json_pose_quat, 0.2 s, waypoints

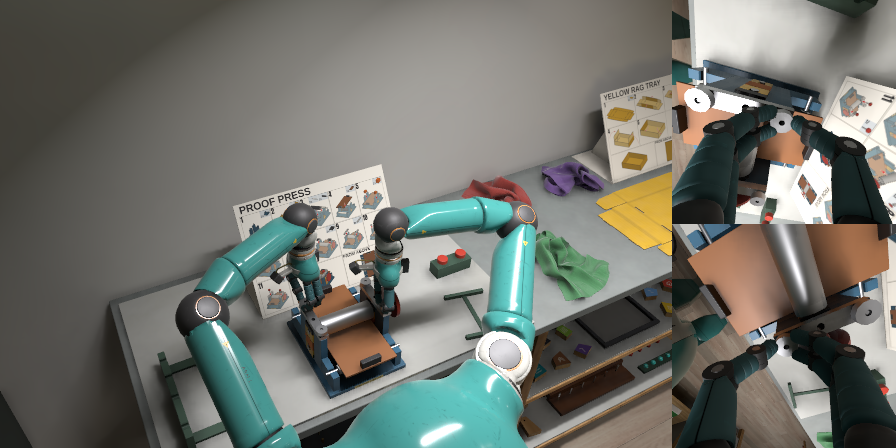R 382 -176 164, 1 0 -100, 89 -46 1, 13, tips 0 -15 144, 12 15 145, -12 15 146. L 494 -28 162, -1 0 -100, 99 11 -1, 13, tips 0 15 144, 12 -15 146, -12 -14 145. Base. Camera -372 443 1177, 65 -42 -63, -54 -84 0
{"right": {"position": [0.382, -0.176, 0.164], "rotation": [0.004, 0.855, 0.519, 0.005], "gripper": 0.013, "thumb": [0.000, -0.015, 0.144], "index": [0.012, 0.015, 0.145], "middle": [-0.012, 0.015, 0.146]}, "left": {"position": [0.494, -0.028, 0.162], "rotation": [0.003, -0.669, -0.743, 0.001], "gripper": 0.013, "thumb": [0.000, 0.015, 0.144], "index": [0.012, -0.015, 0.146], "middle": [-0.012, -0.014, 0.145]}, "base": [0.000, 0.000, 0.000]}

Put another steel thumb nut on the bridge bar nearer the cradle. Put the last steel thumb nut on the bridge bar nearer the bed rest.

{"right": {"position": [0.384, -0.175, 0.163], "rotation": [0.005, 0.956, 0.293, 0.004], "gripper": 0.000, "thumb": [0.000, 0.005, 0.134], "index": [0.012, -0.002, 0.138], "middle": [-0.012, -0.002, 0.139]}, "left": {"position": [0.495, -0.032, 0.162], "rotation": [0.000, -0.831, -0.556, 0.004], "gripper": 0.000, "thumb": [0.000, -0.009, 0.131], "index": [0.012, 0.005, 0.137], "middle": [-0.012, 0.005, 0.137]}}
